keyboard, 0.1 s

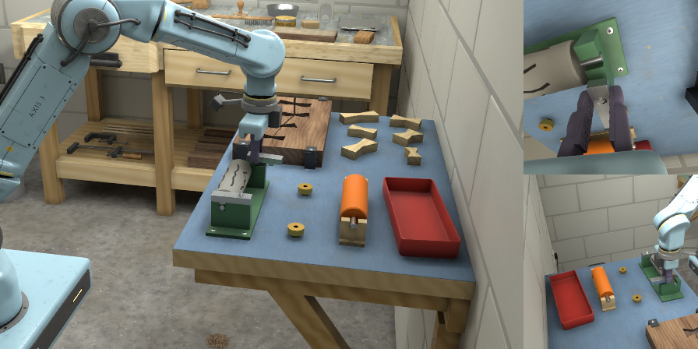R 7 491 1182, -1 100 1, 22 -1 98, 19. Camera 571, 1 42 91, 100 -3 0

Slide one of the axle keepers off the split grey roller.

> f3 x19
